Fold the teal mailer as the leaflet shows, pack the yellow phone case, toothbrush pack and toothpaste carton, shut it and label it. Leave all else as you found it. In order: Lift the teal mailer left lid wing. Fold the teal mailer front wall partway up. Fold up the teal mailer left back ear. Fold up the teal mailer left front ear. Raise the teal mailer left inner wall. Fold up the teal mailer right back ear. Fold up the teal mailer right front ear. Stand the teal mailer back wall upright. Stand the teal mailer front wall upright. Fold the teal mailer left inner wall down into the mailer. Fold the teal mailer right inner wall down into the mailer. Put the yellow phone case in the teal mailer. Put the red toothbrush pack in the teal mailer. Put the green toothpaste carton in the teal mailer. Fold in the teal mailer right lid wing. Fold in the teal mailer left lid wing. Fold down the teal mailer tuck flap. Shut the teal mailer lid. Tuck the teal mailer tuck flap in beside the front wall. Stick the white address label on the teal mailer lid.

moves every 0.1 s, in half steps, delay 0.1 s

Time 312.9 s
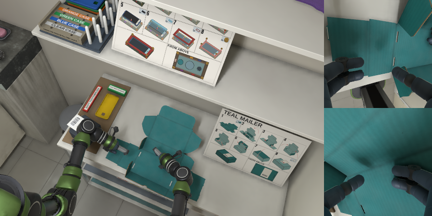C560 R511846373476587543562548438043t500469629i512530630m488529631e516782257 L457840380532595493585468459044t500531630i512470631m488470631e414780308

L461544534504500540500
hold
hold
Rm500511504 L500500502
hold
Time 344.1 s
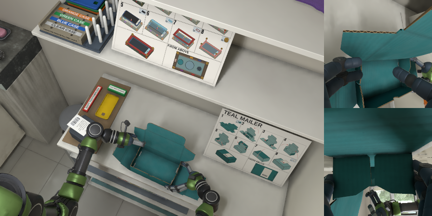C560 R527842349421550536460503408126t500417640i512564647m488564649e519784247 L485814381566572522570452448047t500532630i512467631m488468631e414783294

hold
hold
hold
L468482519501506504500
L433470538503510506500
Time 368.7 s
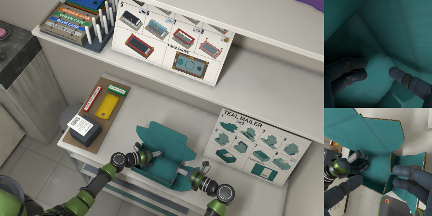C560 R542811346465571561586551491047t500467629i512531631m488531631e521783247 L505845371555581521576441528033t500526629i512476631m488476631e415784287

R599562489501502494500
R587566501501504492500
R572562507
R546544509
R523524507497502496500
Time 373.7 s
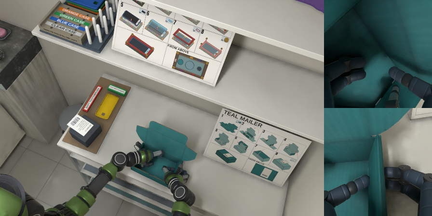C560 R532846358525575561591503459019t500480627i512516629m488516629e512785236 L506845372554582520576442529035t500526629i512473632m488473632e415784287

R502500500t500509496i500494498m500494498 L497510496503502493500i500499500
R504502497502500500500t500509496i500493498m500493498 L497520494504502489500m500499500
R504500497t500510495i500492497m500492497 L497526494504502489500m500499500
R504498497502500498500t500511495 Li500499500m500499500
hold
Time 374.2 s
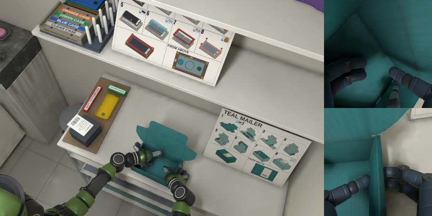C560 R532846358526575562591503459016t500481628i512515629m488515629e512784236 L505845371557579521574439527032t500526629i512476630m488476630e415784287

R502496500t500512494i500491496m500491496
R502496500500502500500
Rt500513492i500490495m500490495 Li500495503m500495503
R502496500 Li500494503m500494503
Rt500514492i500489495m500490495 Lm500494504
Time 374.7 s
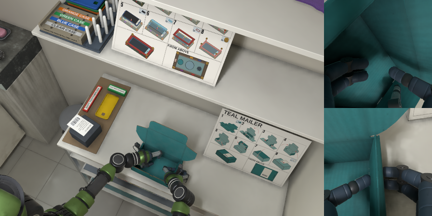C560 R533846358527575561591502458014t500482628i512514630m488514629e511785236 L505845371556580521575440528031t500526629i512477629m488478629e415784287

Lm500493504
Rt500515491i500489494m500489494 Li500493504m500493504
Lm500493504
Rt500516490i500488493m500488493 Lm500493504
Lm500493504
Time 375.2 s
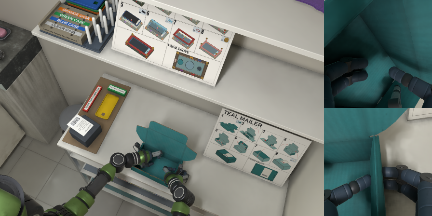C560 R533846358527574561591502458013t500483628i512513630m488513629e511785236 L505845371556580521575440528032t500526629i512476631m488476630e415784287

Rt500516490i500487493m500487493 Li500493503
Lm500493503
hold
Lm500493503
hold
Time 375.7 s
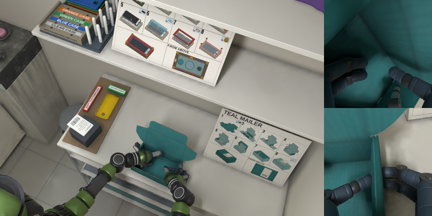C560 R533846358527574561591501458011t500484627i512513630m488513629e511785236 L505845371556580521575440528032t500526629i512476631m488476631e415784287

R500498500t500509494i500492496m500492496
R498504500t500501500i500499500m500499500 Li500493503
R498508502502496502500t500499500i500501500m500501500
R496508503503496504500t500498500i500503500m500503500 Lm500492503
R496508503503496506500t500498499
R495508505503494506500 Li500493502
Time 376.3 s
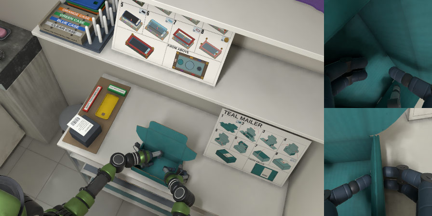C560 R532846358526574562591503459017t500482628i512515630m488516630e512784236 L505845371556580521575440527033t500526629i512476631m488476631e415784287

R495508505
R496512503
R498514502i500499499m500499499
R498516502i500498499
R498516502m500498499
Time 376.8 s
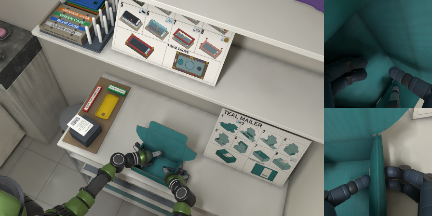C560 R532846358523574563592505461020t500480627i512517630m488518630e512784237 L505845371556580521575440527033t500526629i512475631m488476631e415784287

hold
Rt500501500
Ri500497499m500497499
hold
Lm500493502
Rt500500501i500498500m500498500 Li500494501
Rt500507497i500493498m500494498
R500514502502502498500t500514492i500488495m500489495
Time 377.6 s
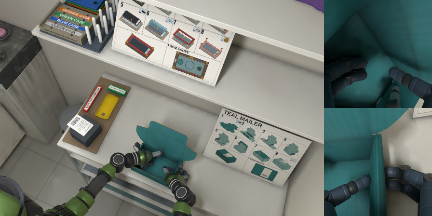C560 R532846358523575562592505461019t500481628i512517630m488517630e512785237 L505845371556580521575440527033t500526629i512476631m488476631e415784287

R502514500501502496500t500516490i500486493m500486493
R504514499501504494500t500512492 Lm500492503
R504512499501504494500t500512493i500485493m500486493
R504512497m500486493 Li500493503
Rt500512493
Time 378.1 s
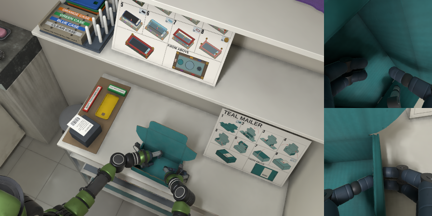C560 R533847358527575560591501458009t500487625i512513629m488513629e512785237 L505845371557580521575440527033t500526629i512476630m488476631e415784287

R500512500504500497500t500513493i500487493m500487494
R500512500i500487493
hold
hold
hold
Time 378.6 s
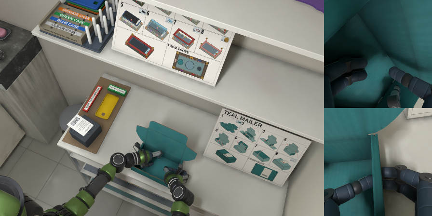C560 R533847357529575559590500457007t500488626i512512629m488512629e512785236 L505845371557580521575440527033t500526629i512475631m488476631e415784287

R500514500504500499500t500509495i500490495m500490495
R500516500t500506497i500492496m500492496
R498520500504500497500t500504498i500493497m500494497
R498522500t500503499i500494497
R498524500502500498500i500496499m500496499 Lm500492504
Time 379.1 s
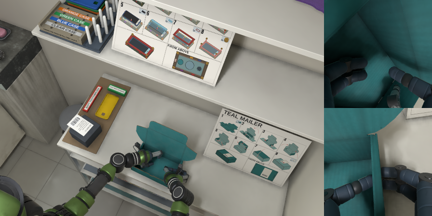C560 R533847357530575559590499456007t500488626i512511629m488512629e512784236 L505845371557580521575440527033t500526629i512475631m488476631e415784287

R498528500t500502499m500497499
R498530500504500497500i500497499
R498532502503500495500t500501500 Lm500492503
R498532502m500498499
R498530502506500497500
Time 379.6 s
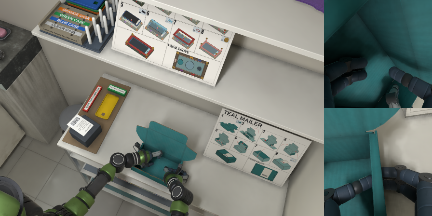C560 R533848357531576557589498455006t500488626i512511629m488512629e512784237 L505845371557580521575439527033t500526629i512475631m488475631e415784287

R498532502i500498499
Rt500500501
hold
Rt500501500i500496499m500496499
hold
hold
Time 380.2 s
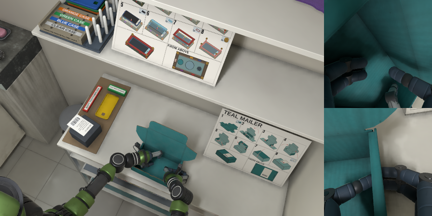C560 R533848357531577556589498454006t500488627i512511629m488512629e512784237 L505845371557579521575439527033t500526629i512475631m488475631e415784287

R499510504i500498500m500498500 Lm500492502
R499494504t500499500i500501500m500501500
R499486504510496497500t500498500i500502500m500502500 Li500494502
R496480503510496499500t500497500i500503499m500503499 L502520498
R490468489t500496500i500504499m500504499 L499502496
R484458476504498499500t500492501i500509500m500508500 L499478494503506493500m500493503
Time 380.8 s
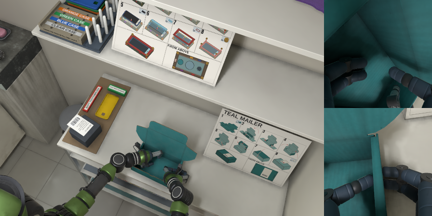C560 R533845357530575559590499455012t500485627i512515629m488515629e511785235 L505845371556580521575440527034t500526629i512475631m488475631e415784287

R483444468502496500500t500490502i500510501m500510501 L504444487510518502500
R484430464500494500500 L507412479520528511500i500498501m500496501
R494404458498488502500t500495501 L476394477524536523500i500503499m500504498
R507386450497482507500 L435396484525540529500i500505498m500506497
R523392426496482517500t500498500 L393414498521538531500
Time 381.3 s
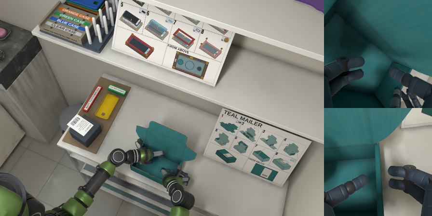C560 R531828349525575561592500461032t500475629i512524630m488524630e509784226 L502828368552583520584446504036t500526629i512472632m488472632e412784283

R532414402496486525500 L368434512519534530500
R532444392496490529500 L353452518514530528500
R527466399496494527500 L347460521514526528500
R518484431497496519500 L347466521514524528500
R509494464 L352470522514524526500
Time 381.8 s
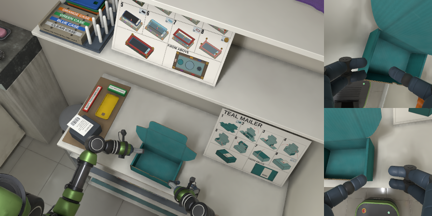C560 R536816330507580560594516468033t500474629i512524630m488525630e500782220 L473817371539590521591465479034t500526629i512475631m488475631e411785281

L369476520512520525500
L393480516509516521500
L431488510
L464494503
hold
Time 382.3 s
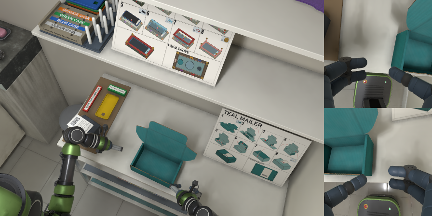C560 R537816329505580560593517469033t500474629i512524630m488524630e500782220 L452813375530592523592478467034t500526629i512475631m488475631e410784283

L498498498500502502500
hold
hold
hold
hold
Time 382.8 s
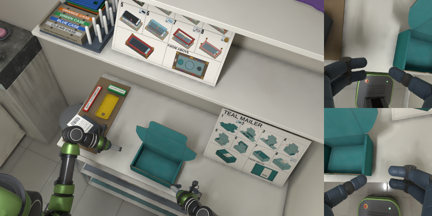C560 R537816329505580560593517469033t500474629i512524630m488524630e500782220 L452813375530593523592479466034t500526629i512475631m488475631e410784284

hold
R499500494
hold
R499498494
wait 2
R500500498
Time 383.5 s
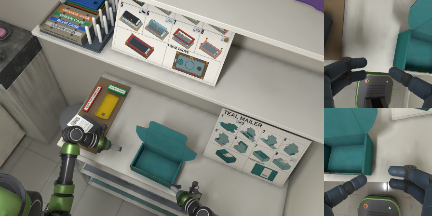C560 R537816328505580560593517469033t500474629i512524630m488524630e500782219 L452813375530593523592479466034t500526629i512475631m488475631e410784284

hold
Lt500503503i500498502m500498502
Lt500520510i500482509m500482509
Lt500546512i500453511m500454511
Lt500562501i500435500m500435500
Lt500556488i500445490m500445490
Lt500534485m500468487
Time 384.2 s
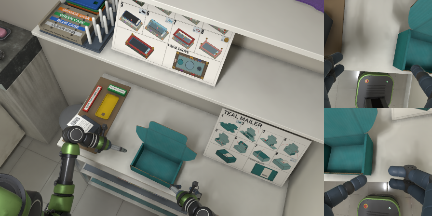C560 R537816328505580560593517469033t500474629i512524630m488524630e500782219 L452813375530593523592479466126t500587637i512413638m488413638e410784284

Lt500516489i500485490m500485490
Lt500506496m500493495
hold
hold
R505494509506494499500 L491492518496484501500i500501500m500501500
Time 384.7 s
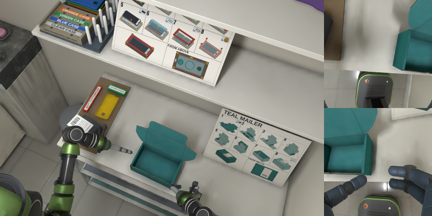C560 R537816328505580560593517469033t500474629i512524630m488524630e500782219 L452813375530593523592479466126t500603627i512398629m488399630e410784284

R511488521512486496500 L480484539490466503500t500494505i500505504m500506504
R517480534517478493500 L468476568482444505500t500496502i500503502m500503502
R522476541519474493500 L459468587479430507500t500495504i500505503m500504503
R528472550523468492500 L454464598477420508500t500487508i500512507m500511507
R531468556527464490500 L451460602477416508500t500498501i500501500m500502501
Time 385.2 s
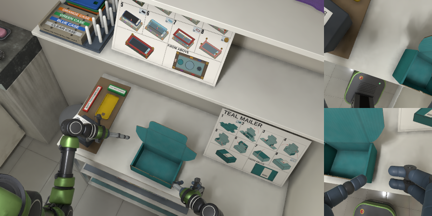C560 R540812335498573569598516485033t500474629i512524630m488524630e505784227 L445808389517596520598481507126t500596632i512406634m488406634e411783294

R535466559531460489500 L449460605477414506500t500502498i500497498m500497498
R533466560531460489500 L449458605477412506500
R533466560531462489500 L449458605479412505500m500496497
R531468556527464490500 L449458605479412507500
R528470548525468492500 L452462598481416507500
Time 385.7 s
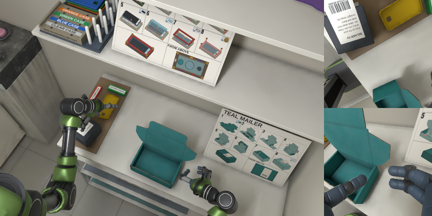C560 R547805349482557580598508516033t500474629i512524630m488525630e517784242 L434800411504600508574492567126t500597631i512404632m488404632e413778314

R524474541521472493500 L455464590482422505500
R521478533517476493500 L462470572486434504500
R516482528515480494500 L470474557490448503500
R511486517 L481484533494468503500
hold
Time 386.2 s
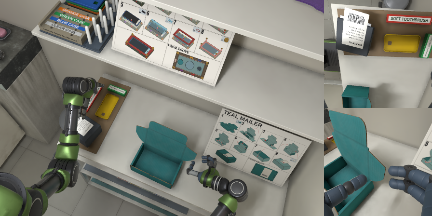C560 R551800357470547583594500534033t500474629i512524630m488525630e526782252 L426795427499600498536502593126t500597631i512404632m488404632e414769331

hold
hold
hold
L500498498
R500504500 L500502498
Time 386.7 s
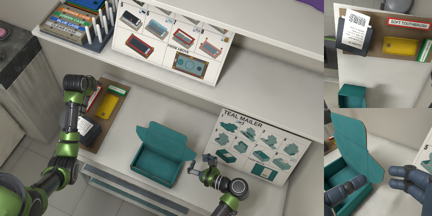C560 R551800357470547583594500534033t500474629i512524630m488525630e527782252 L425794427499600498535502594126t500597631i512404632m488404632e414769331

R500514498e503512504 L500512498e500512502
R500528498e503528504 L500528498e500528502
R500544498e503544504 L500544498e500544502
R500556498e502550502 L500556498e500552500
R500562498e502552502 L500562498e500554500
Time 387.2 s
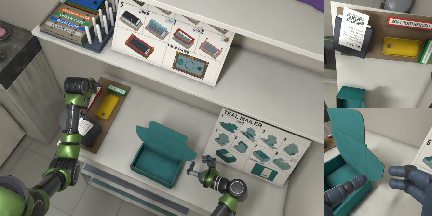C560 R551807357470547583594500534033t500474629i512524630m488525630e527788253 L425801427499600498535502594126t500597631i512404632m488404632e414775331

R500560498e502552502 L500558498e500552500
R500554498e502552502 L500552498e500552502
R500550498e503552504 L499548496e500552502
R500550498e503552504 L499550496e500552502
R500550498e503552504 L500552498e500552502
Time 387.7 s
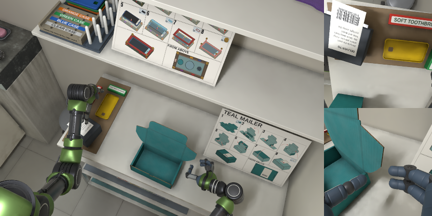C560 R551819357470547583594500534033t500474629i512524630m488525630e527799252 L425813427499600498535502594126t500597631i512404632m488404632e414787331

R500552498e502552502 L500552498e500552502
R500550498e502552502 L500550498e501550504
R498546498e503552504 L500544498e501550504
R498534498e503550504 L500534498e501546506
R500520498 L500520498
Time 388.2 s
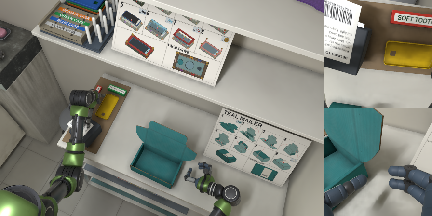C560 R551830357470547583594500534033t500474629i512524630m488525630e527811252 L426824427499600498535502594126t500597631i512404632m488404632e414798331

hold
hold
hold
L512498528497504505500
L528500563493510509500
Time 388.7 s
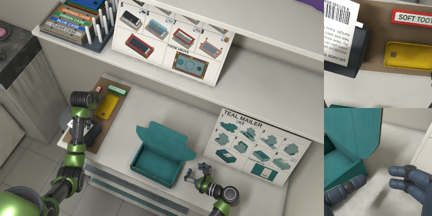C560 R551831357470547583594500534033t500474629i512524630m488525630e527812253 L426825428498600497535503594126t500597631i512404632m488404632e414799332

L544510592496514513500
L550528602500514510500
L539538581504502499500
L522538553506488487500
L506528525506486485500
